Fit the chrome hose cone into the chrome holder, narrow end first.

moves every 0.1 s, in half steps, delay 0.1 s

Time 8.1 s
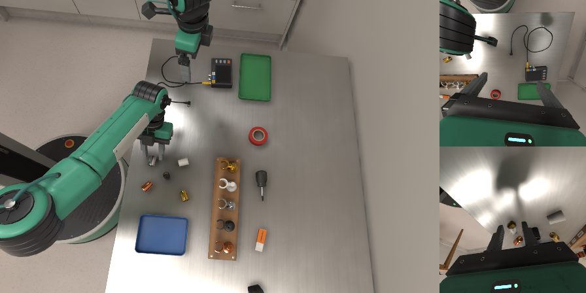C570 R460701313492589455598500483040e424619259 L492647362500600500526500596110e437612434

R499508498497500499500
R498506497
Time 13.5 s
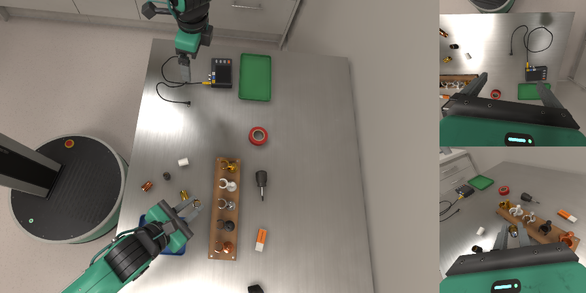C570 R499678275562552558569500427021e392638184 L492647362500600500526500596110e436612434

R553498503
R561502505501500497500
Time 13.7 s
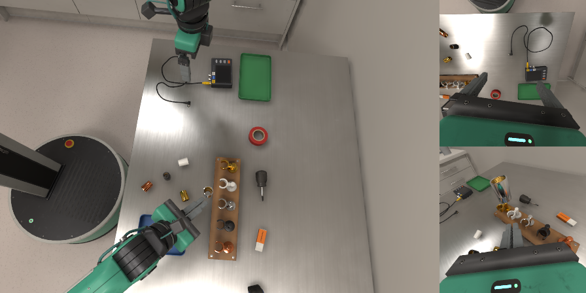C570 R506678275562552559569500427000e395638187 L492647362500600500526500596110e436612434

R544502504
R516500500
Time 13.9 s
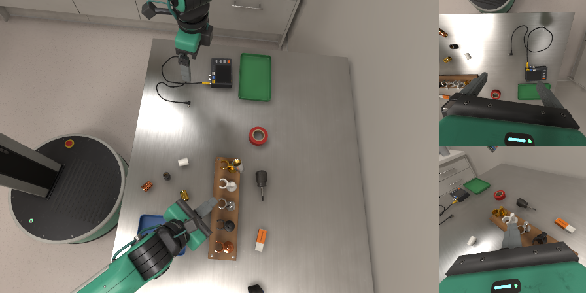C570 R510679276562552559569500428000e398639191 L492647362500600500526500596110e436612434

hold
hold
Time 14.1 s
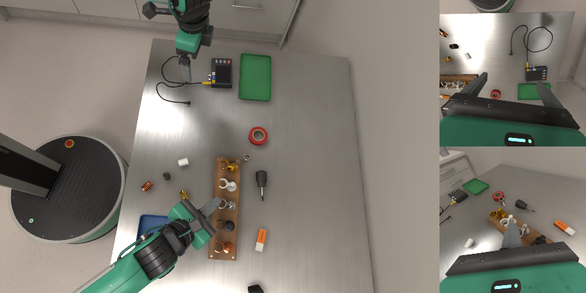C570 R510679276562552559569500427000e399639191 L492647362500600500526500596110e436612434

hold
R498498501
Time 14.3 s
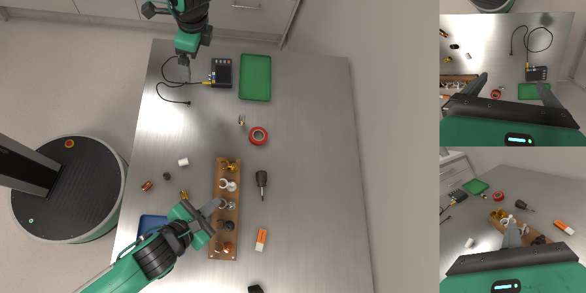C570 R510678276562551559569500427000e399639191 L492647362500600500526500596110e436612434

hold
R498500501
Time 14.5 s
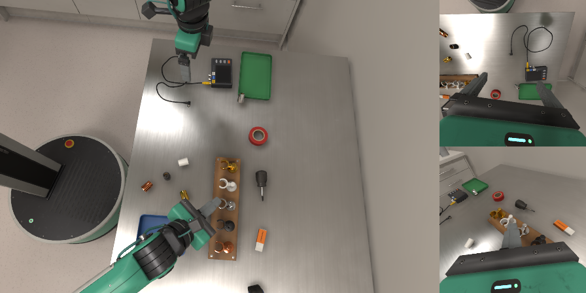C570 R511679276562552559569500427000e399639192 L492647362500600500526500596110e436612434

R512524500
R524550502
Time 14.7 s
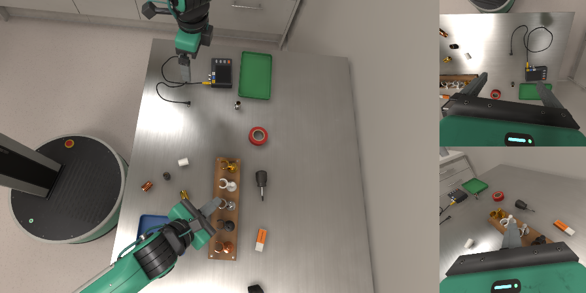C570 R512681276562552559569500427000e399640193 L492647362500600500526500596110e436612434

R520548502
R507524500
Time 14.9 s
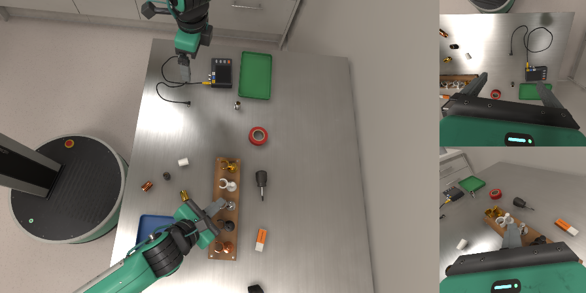C570 R514687276562552559569500427000e400644197 L492647362500600500526500596110e436612434

R499508498
R496502498500500500528
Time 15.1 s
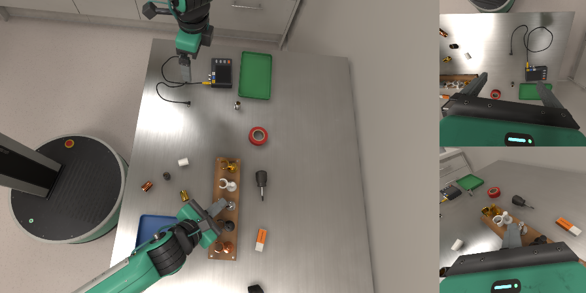C570 R515688276562552559569500427000e400644197 L492647362500600500526500596110e436612434

hold
hold
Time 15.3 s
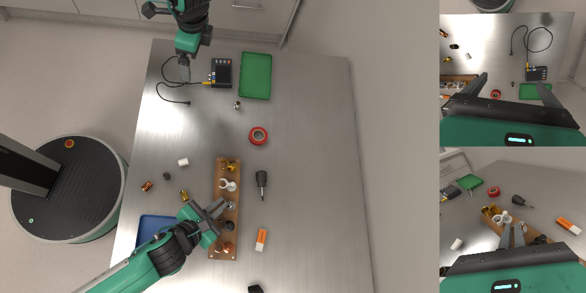C570 R515688276562552559569500427028e400644197 L492647362500600500526500596110e436612434

hold
R497496499
R497486499
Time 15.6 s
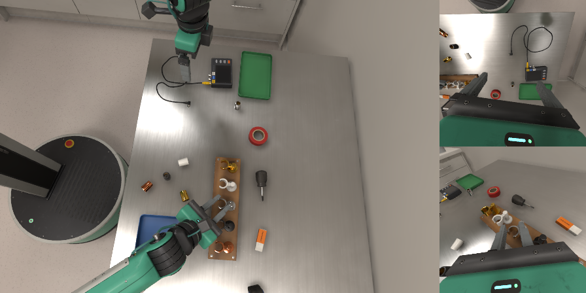C570 R515688276562552559569500427028e400644197 L492647362500600500526500596110e436612434

R497472499
R497474499
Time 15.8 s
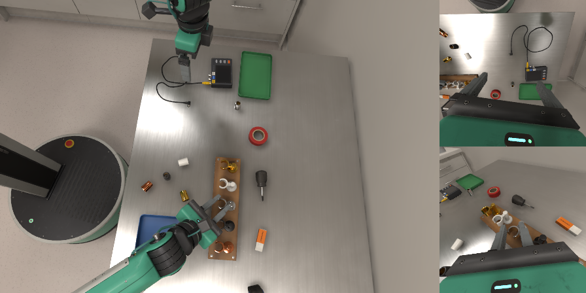C570 R515686276562552559569500427028e400643197 L492647362500600500526500596110e436612434

hold
hold
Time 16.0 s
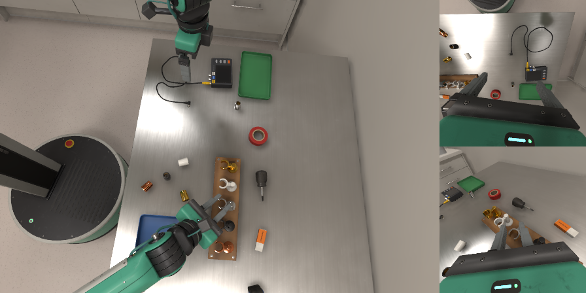C570 R515684276562552559569500427028e401642196 L492647362500600500526500596110e436612434

R497498499500500500484
hold
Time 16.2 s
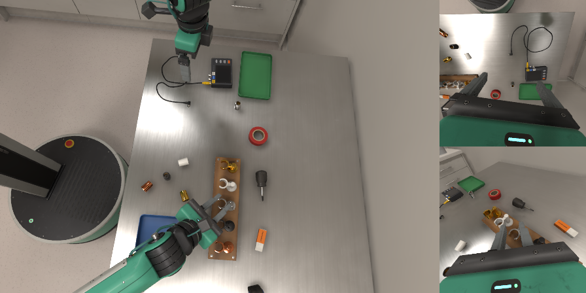C570 R515684276562552559569500427027e401642196 L492647362500600500526500596110e436612434

hold
hold
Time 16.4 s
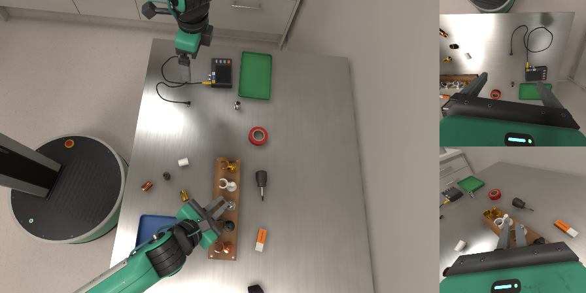C570 R515684276562552559569500427012e401642196 L492647362500600500526500596110e436612434

hold
R496502500
R496506500
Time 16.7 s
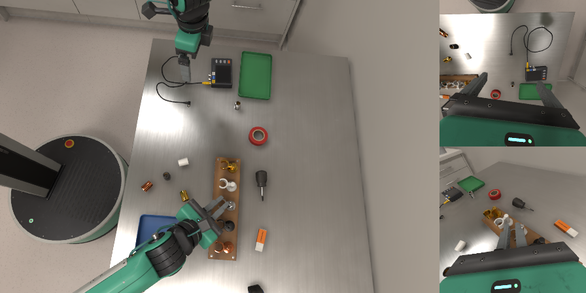C570 R515685276562552559569500427012e401642196 L492647362500600500526500596110e436612434

R496512498
R498512497
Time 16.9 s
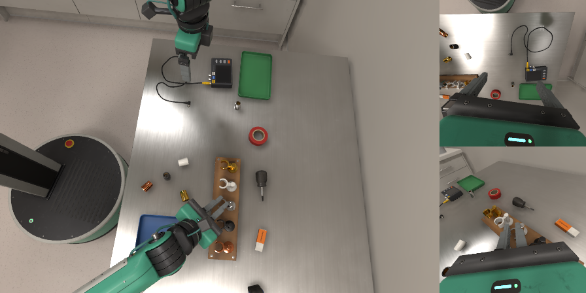C570 R515687276562552559569500427012e400643197 L492647362500600500526500596110e436612434

R497514499
R497512499
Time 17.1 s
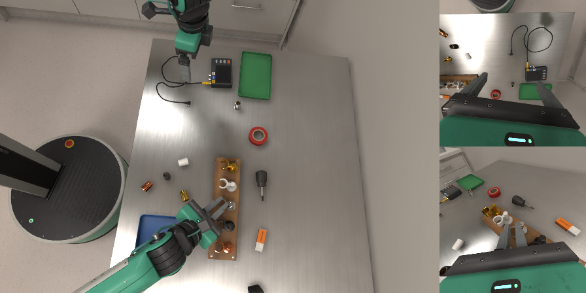C570 R515688276562552559569500427012e400644197 L492647362500600500526500596110e436612434

R497508499
hold
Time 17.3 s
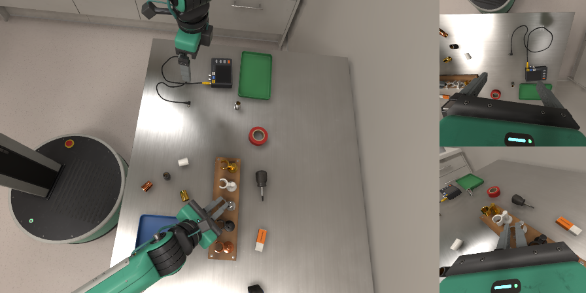C570 R515688276562551559569500427012e400645197 L492647362500600500526500596110e436612434

R497504499500500500500
hold
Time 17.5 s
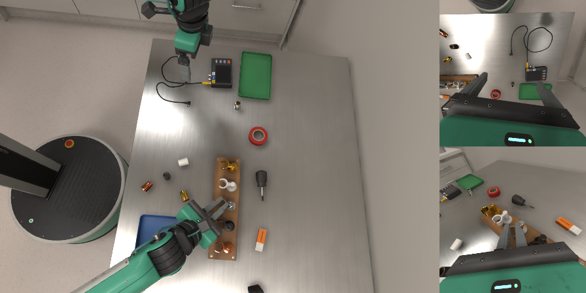C570 R515688276562551559569500427012e400645198 L492647362500600500526500596110e436612434

hold
R496496500 L516510495499494498460
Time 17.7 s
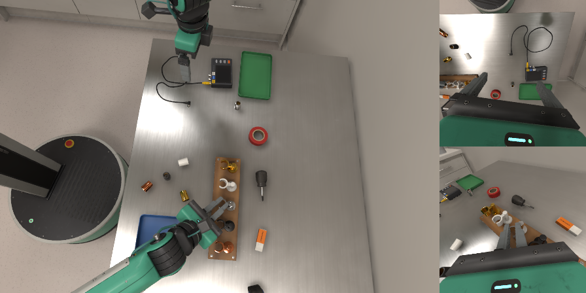C570 R515688276562551559569500427012e400645198 L492647362500600500526500596110e436612434

R495488499 L533522492500488496460
R490474492 L547534488500480493460
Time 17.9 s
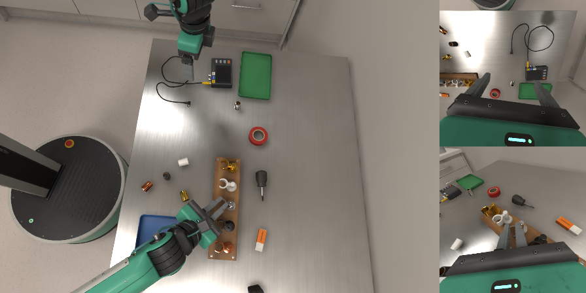C570 R514687276562552559569500427012e400645197 L497650361502600499520500598068e438613433

R480462482 L554540489499472491463
R462452467 L551542488499468491500
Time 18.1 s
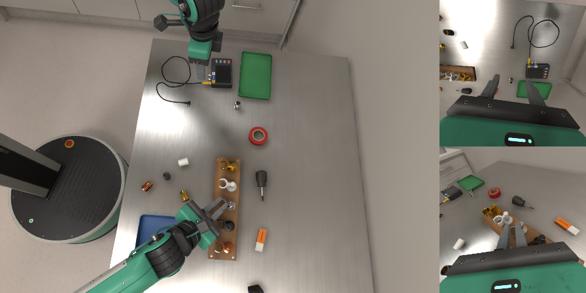C570 R513684274562552559569500427012e399642194 L502654360504600499512500599039e439615430

R447450455 L548542490500466488500
R437450445 L545542490502464487500
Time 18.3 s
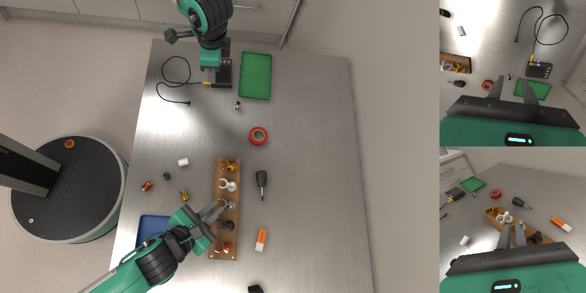C570 R508679270563551559569500427012e395639187 L507658359508600500500500600039e441617428

R432452440 L540542493502464487500
R428456438 L538544494502464487500
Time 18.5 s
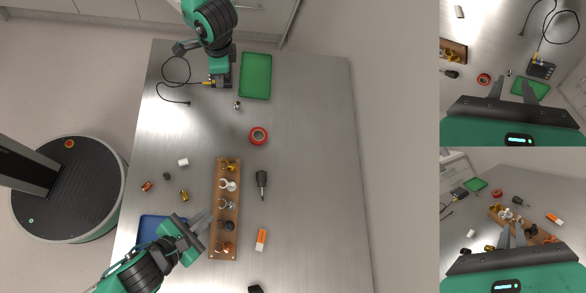C570 R501674263563551559568499427012e388637180 L512663358512599502486500599039e442619425

R427458436e434476439 L535544496502464487500
R426460435e430472441 L532548495503464489500
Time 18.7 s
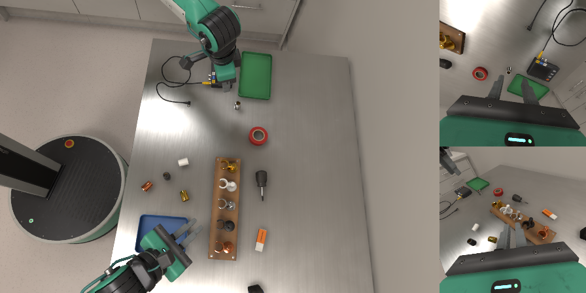C570 R492668255563551558568499427012e381634173 L517670357516599505470500595039e443621423

R427464436 L528550497505464488500
R439470448 L524548497504468491500
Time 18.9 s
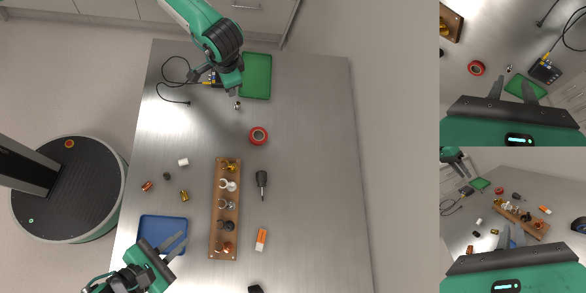C570 R486666249563551558568499427012e373631167 L520674357518598508460500592039e445623420

R452476459 L521546499504472491500
R466484471 L516540500503478493500
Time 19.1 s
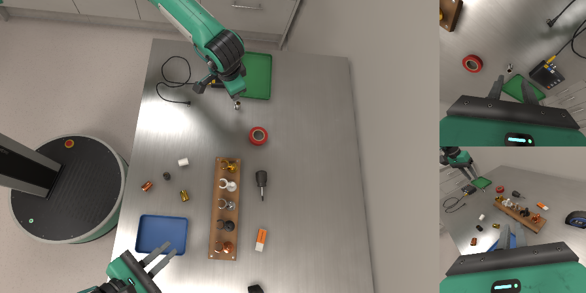C570 R480663244563551559569499427012e367629163 L523680357520597512449500586039e445625417

R476488479 L512532500502486496500
R485492490 L507526500502490496500
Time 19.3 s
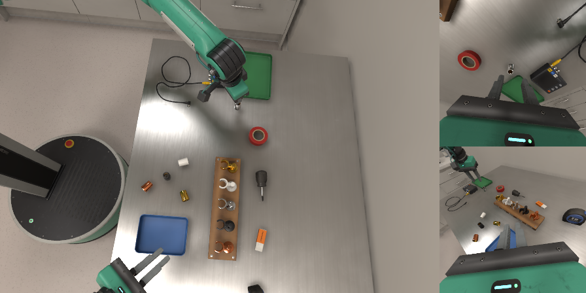C570 R478662242563551559569499427012e364629162 L524684357520597514445500583039e446627415

L504520500502492496500
hold
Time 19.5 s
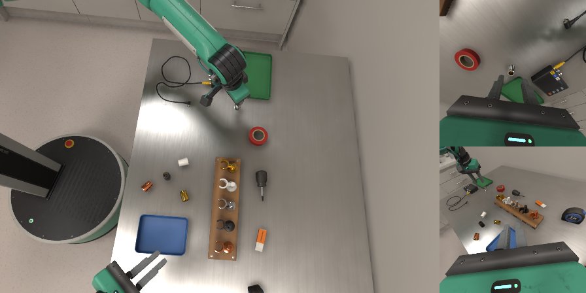C570 R478662242562551559569499427012e363628162 L524686356521597515442500582039e446628414

L498502501
L498498501
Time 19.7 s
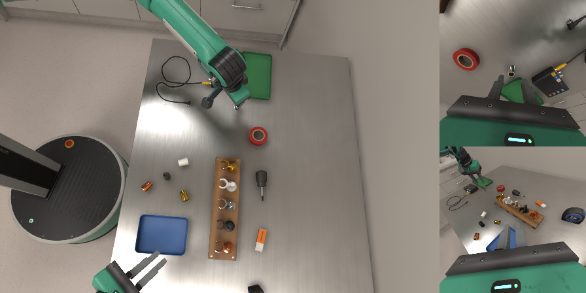C570 R478662242562551559569500427012e363628162 L524686357521597515442500582039e446628414

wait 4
L496496500
hold
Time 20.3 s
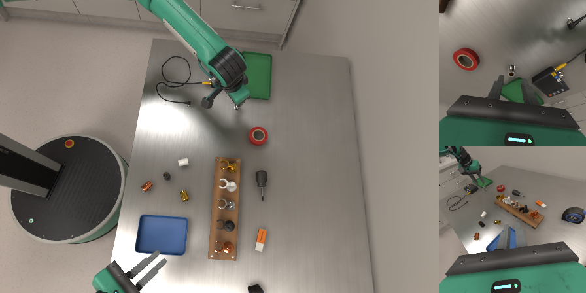C570 R478662242562551559569500427012e363628162 L525686356521597515443500582039e446628414

hold
R497498499
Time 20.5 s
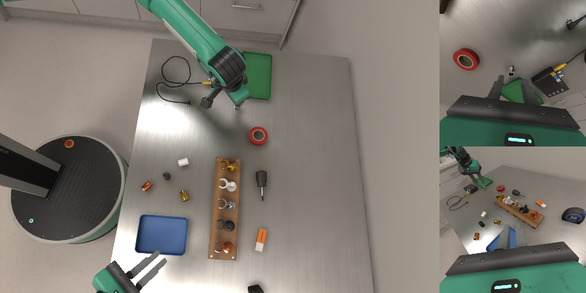C570 R478662242562551559569500427012e363628162 L524686356521597515443500582039e446628414

hold
L498500501
L499508503503500493500
L501518502508500486500
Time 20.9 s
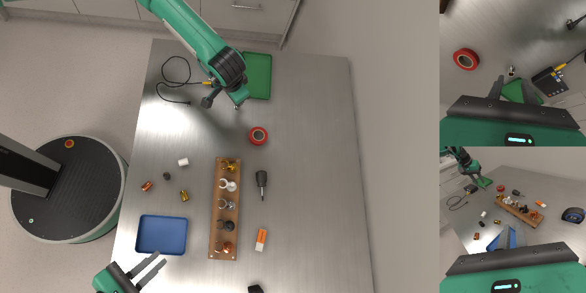C570 R478662242562551559569500427012e363628162 L524687357524596517443500582039e446628415

L501524502514500480500
L503524501516500476500
